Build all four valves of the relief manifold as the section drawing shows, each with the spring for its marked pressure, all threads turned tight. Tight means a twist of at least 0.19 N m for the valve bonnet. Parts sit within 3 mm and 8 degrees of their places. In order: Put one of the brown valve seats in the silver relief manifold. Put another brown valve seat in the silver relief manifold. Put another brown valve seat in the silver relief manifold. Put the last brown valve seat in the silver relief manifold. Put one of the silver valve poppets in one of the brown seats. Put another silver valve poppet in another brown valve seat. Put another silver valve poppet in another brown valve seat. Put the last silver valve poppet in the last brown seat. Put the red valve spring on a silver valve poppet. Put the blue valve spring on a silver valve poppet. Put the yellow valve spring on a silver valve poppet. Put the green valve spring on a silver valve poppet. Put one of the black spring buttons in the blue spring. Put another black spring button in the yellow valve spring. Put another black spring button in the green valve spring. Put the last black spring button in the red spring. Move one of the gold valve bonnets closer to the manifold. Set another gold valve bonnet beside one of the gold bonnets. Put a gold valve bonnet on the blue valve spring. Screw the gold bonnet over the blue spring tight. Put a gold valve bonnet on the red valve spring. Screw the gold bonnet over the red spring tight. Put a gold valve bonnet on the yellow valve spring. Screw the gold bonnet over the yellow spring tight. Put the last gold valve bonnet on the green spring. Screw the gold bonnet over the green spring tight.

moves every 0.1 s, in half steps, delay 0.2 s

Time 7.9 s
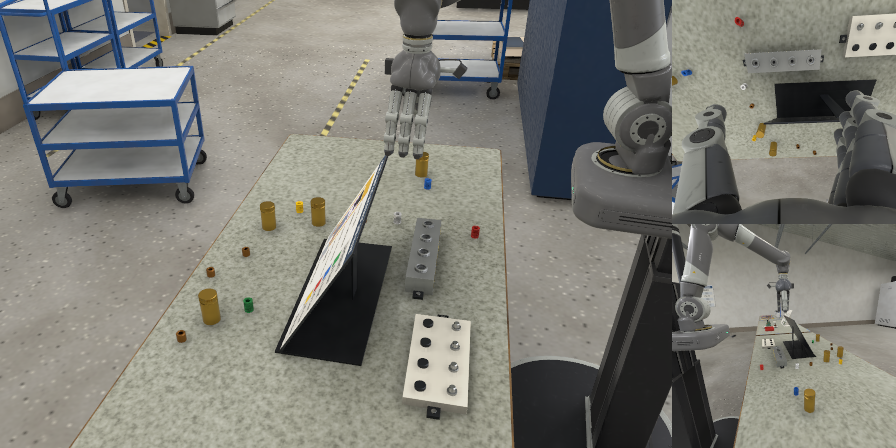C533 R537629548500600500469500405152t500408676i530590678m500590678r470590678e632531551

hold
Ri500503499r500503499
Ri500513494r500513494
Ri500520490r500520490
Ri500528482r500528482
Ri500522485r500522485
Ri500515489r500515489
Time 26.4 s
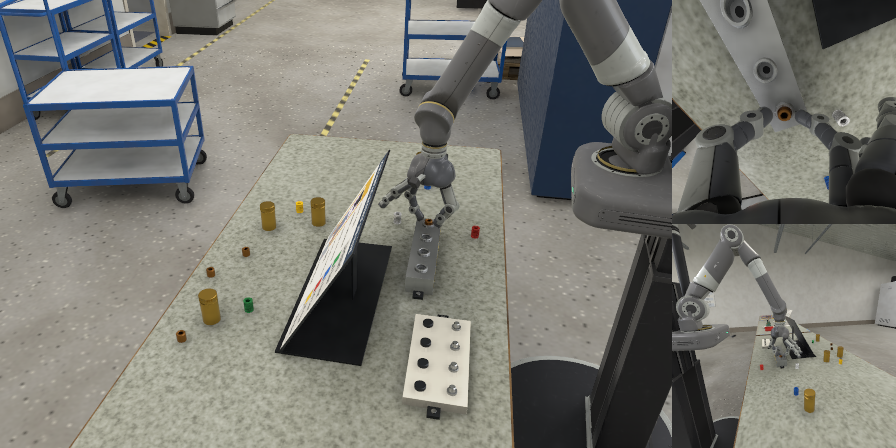C533 R554697569500600500421500561030t500473676i530621660m500525678r470621660e604545551

R491478532500498500500
R481478556500496500500
R469478572500494500500
R456478583500492500500
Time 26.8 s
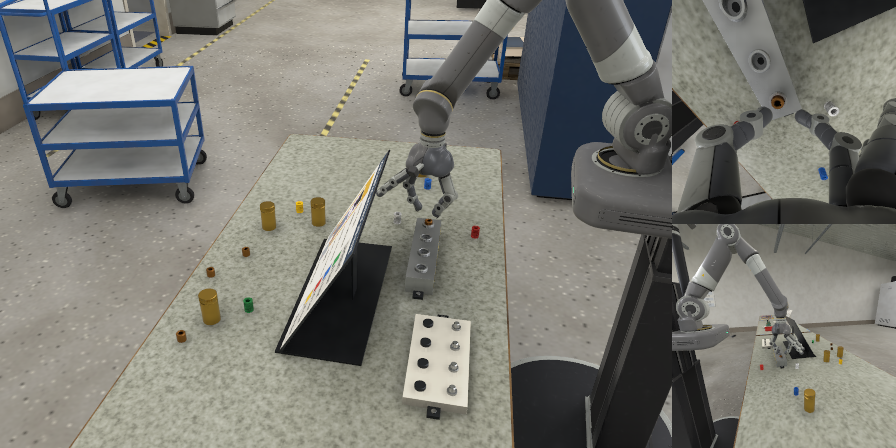C533 R552691574500600500420500560030t500472676i530625657m500525678r470625657e607543552

R442480579500492500500
R426482566500494500500
R413484546502496501500
R401488525
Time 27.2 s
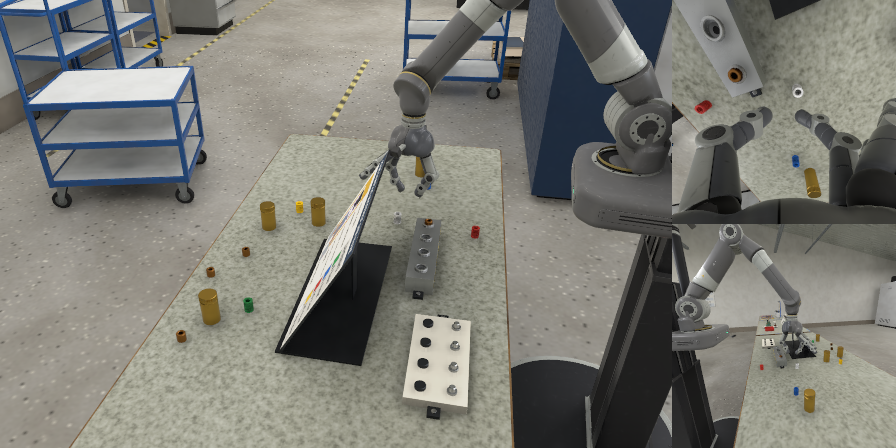C533 R543687589500600499417500556030t500472676i530625657m500525678r470625657e604546559

R396490506502502501500
R396492495500504500500
R398494488502506501500
R401496486501508503500
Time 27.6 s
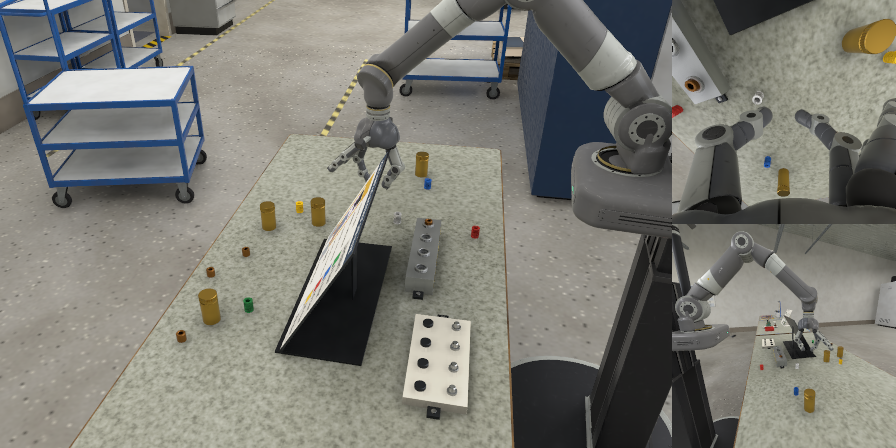C533 R522684596500600500417500555030t500472676i530625657m500525678r470625657e593555562

R414496484501508503500
R433496488
R453498493499502502500
R470498499499502502500
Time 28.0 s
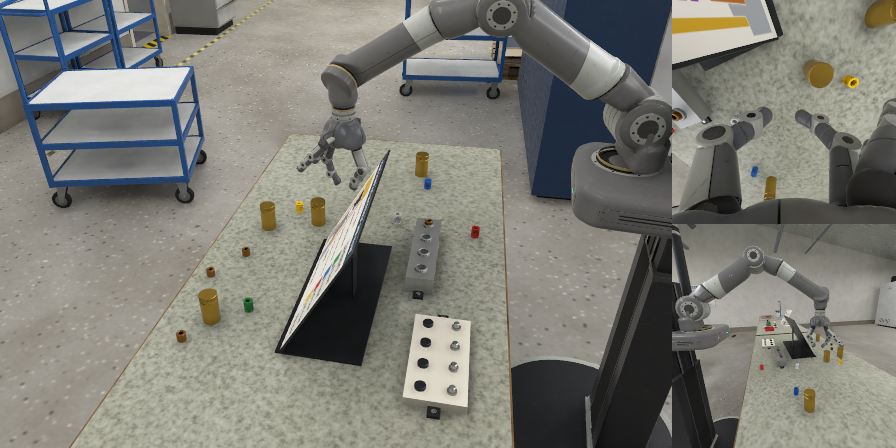C533 R500682593501600500420501560030t500472676i530625657m500525678r470625657e582567561

R481498500
R489498498
R494498499
hold
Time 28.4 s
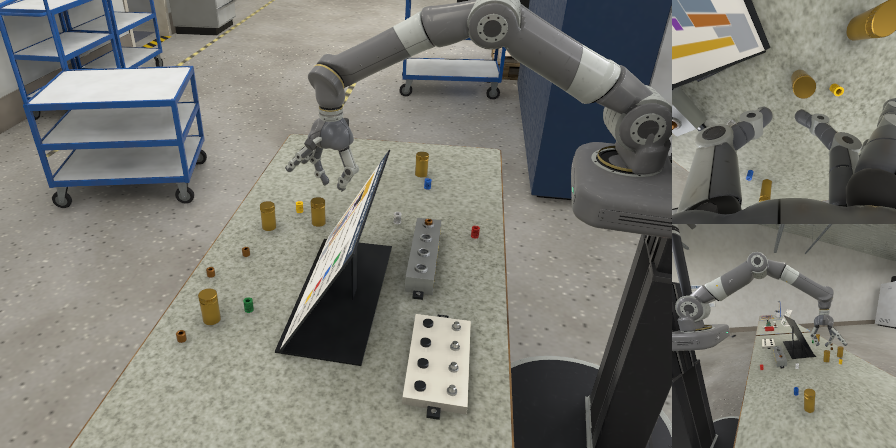C533 R492682592500600500421500561030t500472676i530625657m500525678r470625657e578573561

hold
hold
hold
B503500503
B513500512
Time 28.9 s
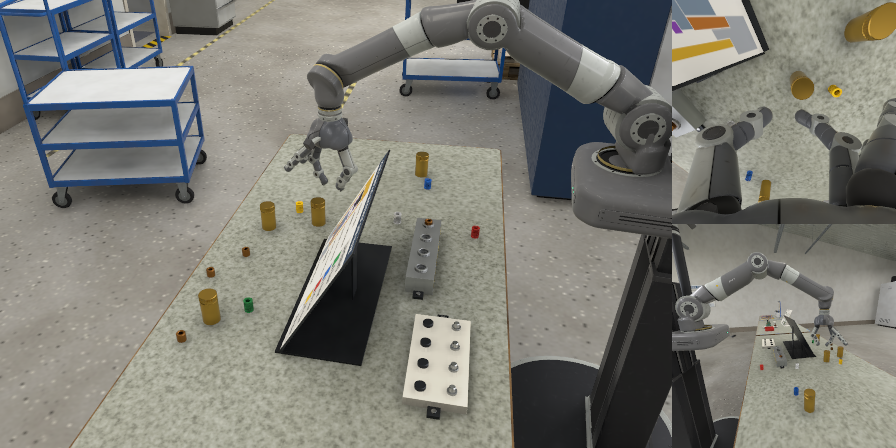C533 R492682592500600500421500561030t500472676i530625657m500525678r470625657e577574561

B527501525
R495504497 B539501537
B549502545
B556503552
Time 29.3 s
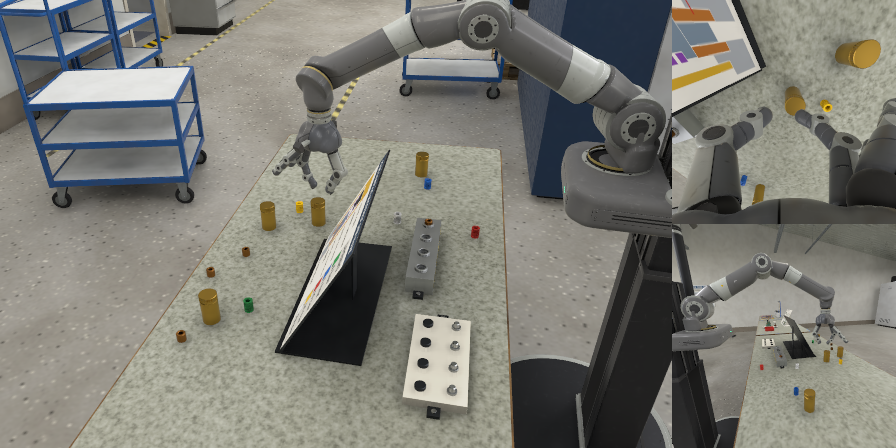C533 R482682584500600500417500556030t500472676i530625657m500525678r470625657e571573559

B559503555
B558503553
R500500500 B554502550
B547502543
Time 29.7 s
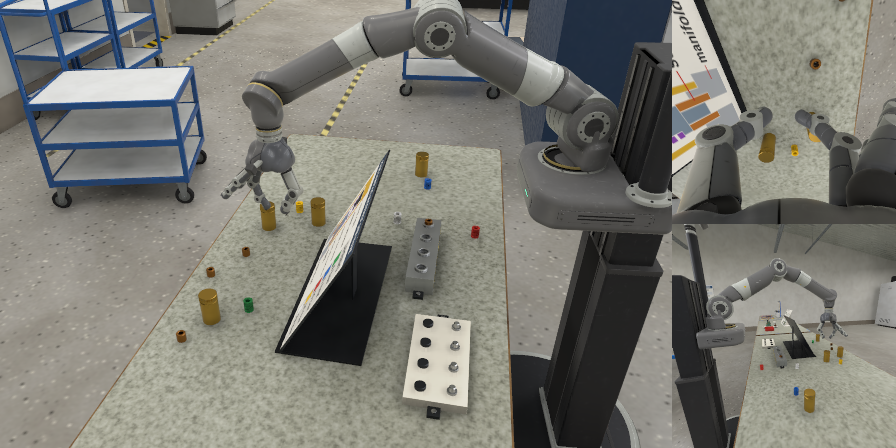C533 R454682558500600500409500542030t500472676i530625657m500525678r470625657e547574549

B537501535
B524501522
B511500510
R504496505
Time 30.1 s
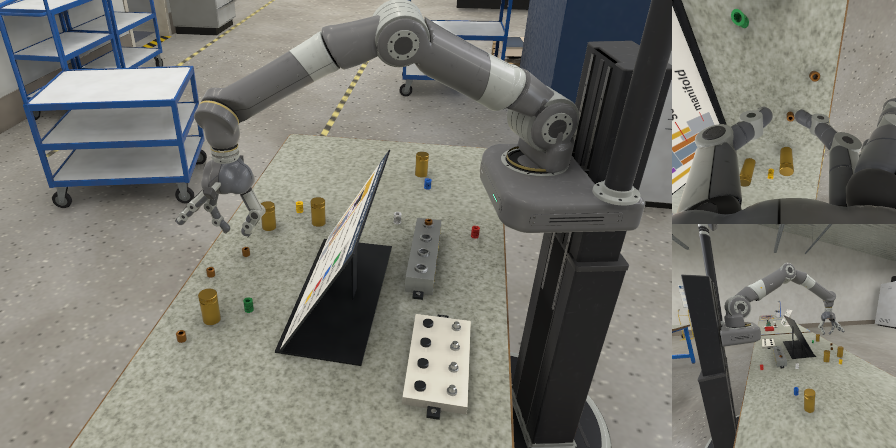C533 R435682536500600500405500531030t500472676i530625657m500525678r470625657e527574537

hold
hold
hold
R491504499
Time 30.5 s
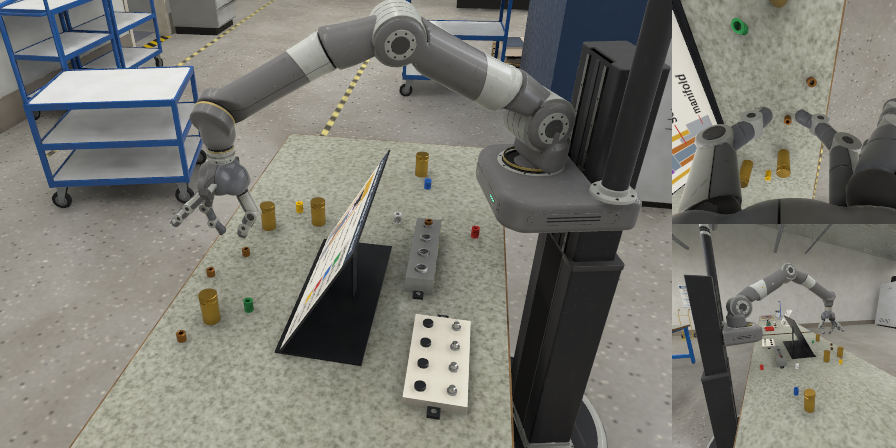C533 R434682535500600500405500530030t500472676i530625657m500525678r470625657e525574535

R481510500
R465522500
R450530498
R445542498
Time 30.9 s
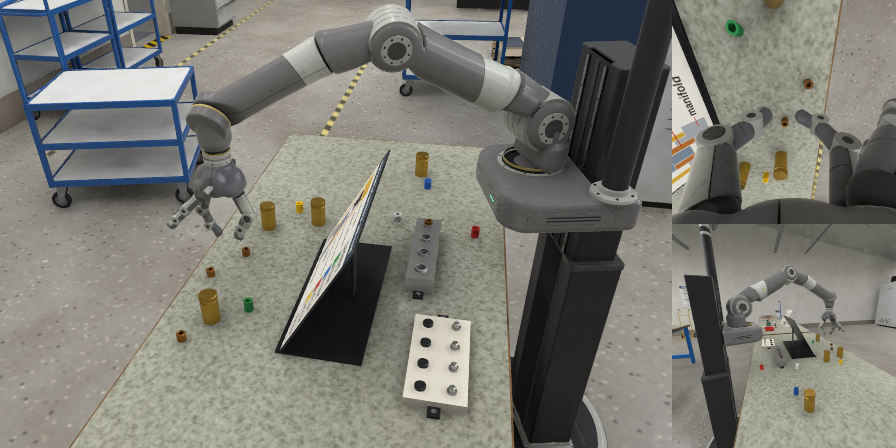C533 R431683534500600500405500530030t500472676i530625657m500525678r470625657e523576535

R448548497
R460544497
R475534499
R486524501
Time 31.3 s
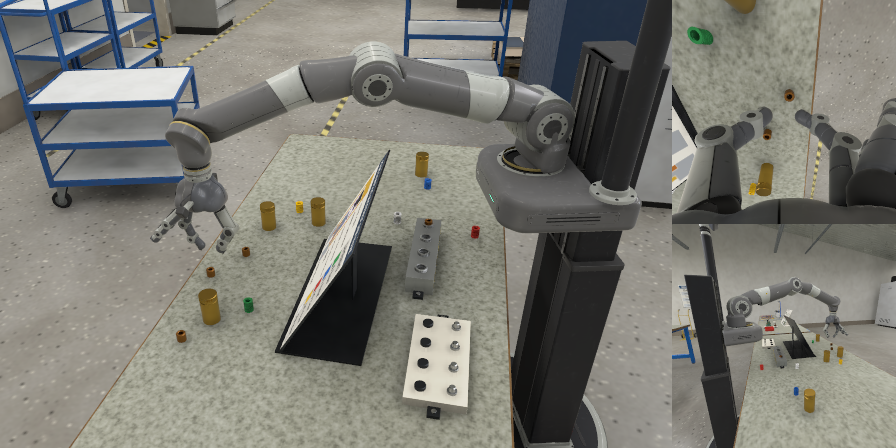C533 R420693534501600500405501530030t500472676i530625657m500525678r470625657e515594537

R493516500
R496510500
R498506499
R500502500
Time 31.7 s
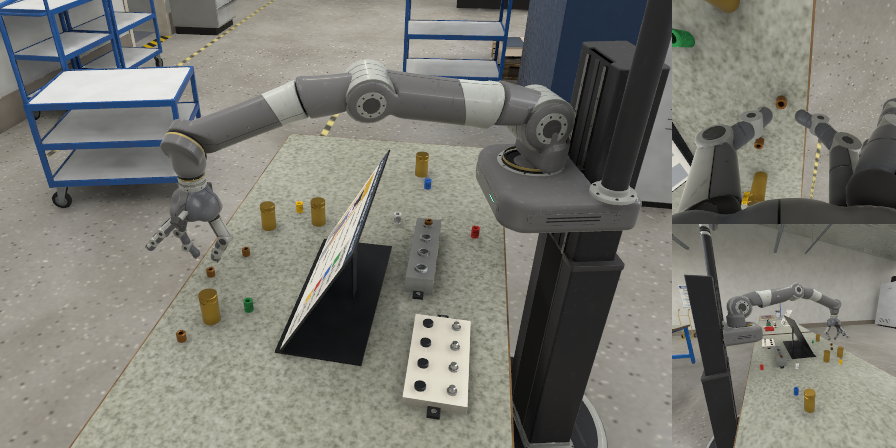C533 R417698534500600500405500530030t500472676i530625657m500525678r470625657e512603538

hold
hold
R504508500
R506518501
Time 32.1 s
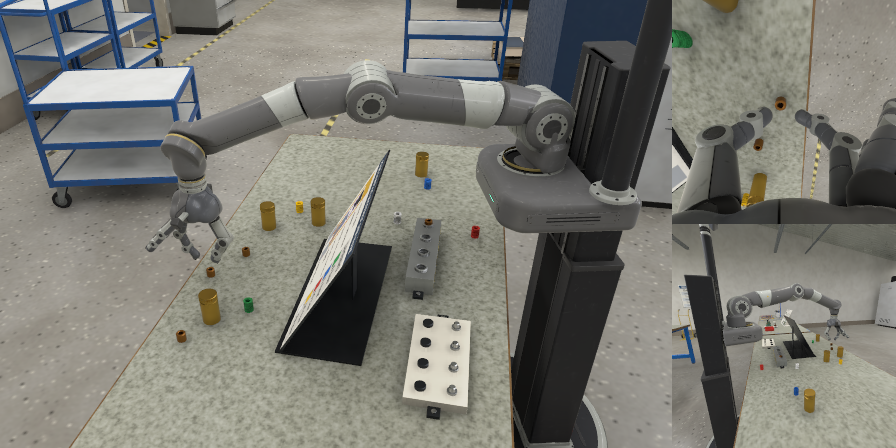C533 R417698534500600500405500530030t500472676i530625657m500525678r470625657e512603538

R506524501
R506528501
R504528500
R503524499
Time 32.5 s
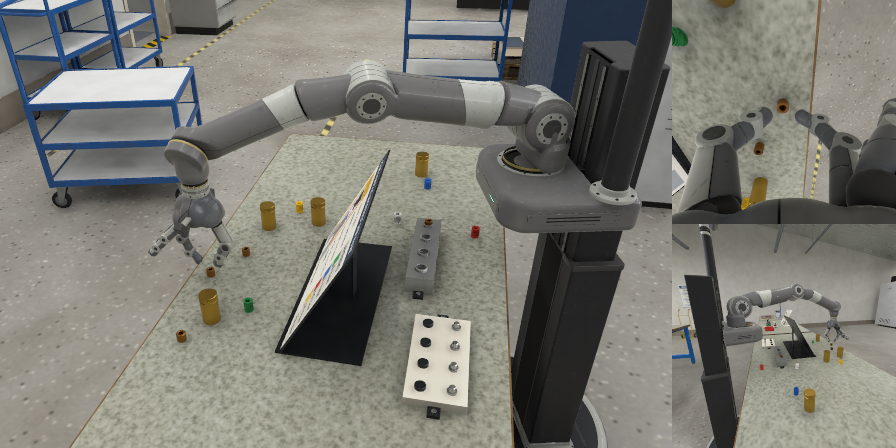C533 R418702534500600500405500530030t500472676i530625657m500525678r470625657e512603537

R500518500
R500514500
R500508500
R500504500
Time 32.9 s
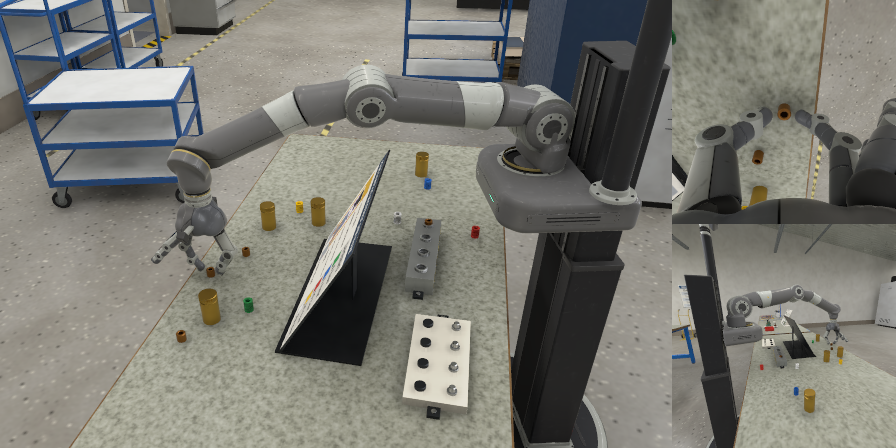C533 R419707534500600500405500530030t500472676i530625657m500525678r470625657e512605537

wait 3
Rt500504500m500496500
hold
Rt500504500m500496500
Rt500504500m500496500
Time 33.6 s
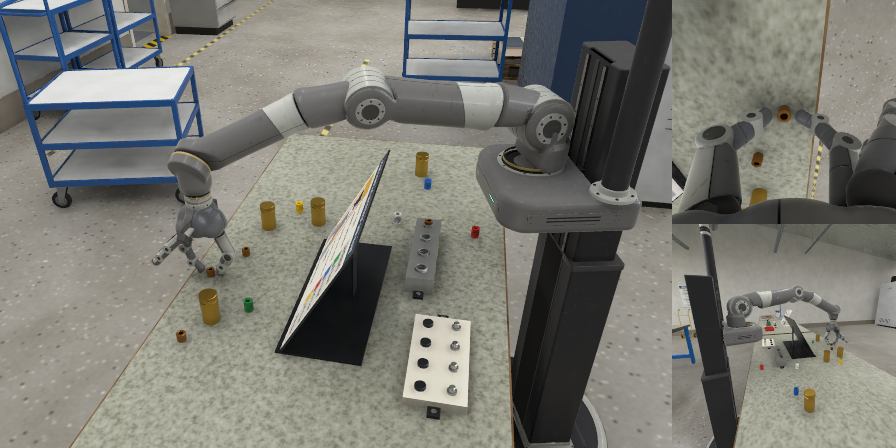C533 R419708534500600500405500530030t500472676i530625657m500525678r470625657e512606537

Rt500504500m500496500
Rt500504500m500496500
Rt500504500m500496500
Rt500501500m500499500
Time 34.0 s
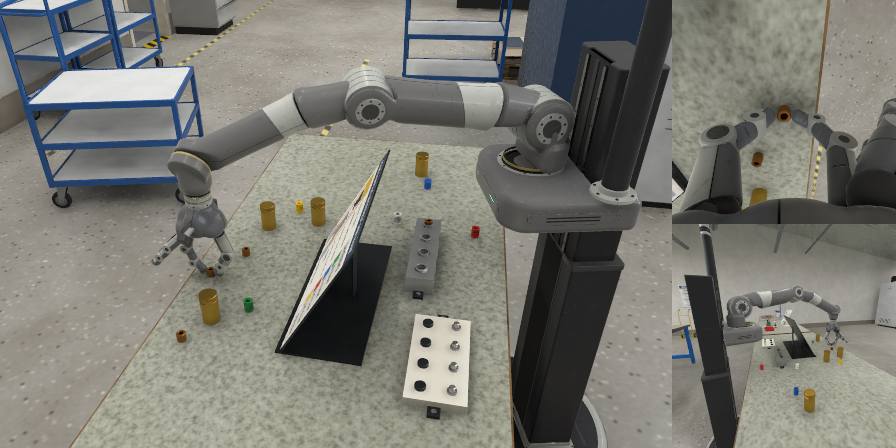C533 R418708534500600500405500530020t500477676i530625657m500520678r470625657e512606537

Rt500503499i500497502m500494498r500497502
Rt500505498i500493506m500490496r500493506
R500494500t500507497i500493506m500488495r500493506
R502482501t500508497i500492506m500488496r500492506
R506460506i500492506m500489496r500492506
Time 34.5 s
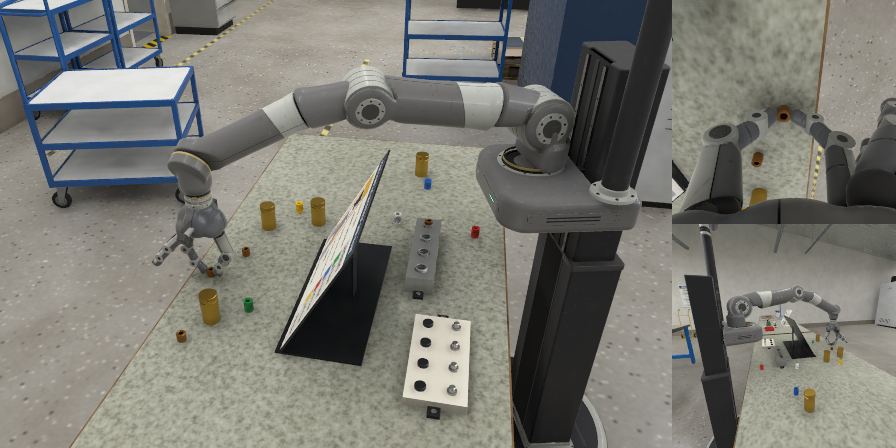C533 R418708534500600500405500530016t500479676i530622659m500518678r470622659e512606537

R516438512i500492506r500492506
R530422520i500492505r500492505
R546416529i500492505r500492505
R556414535i500492505r500492505
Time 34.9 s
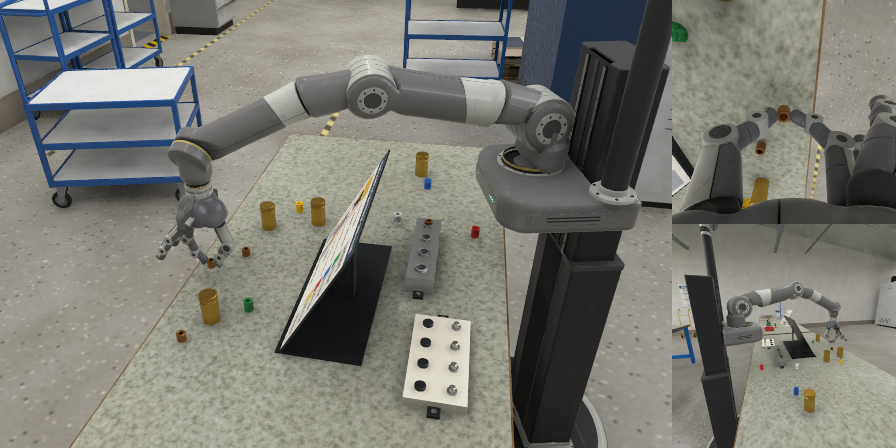C533 R420700535500600500405500530015t500479675i530613667m500518678r470613667e514598537

R562416541i500492505r500492505
R563418542i500492504r500492504
R565420543
R565422543
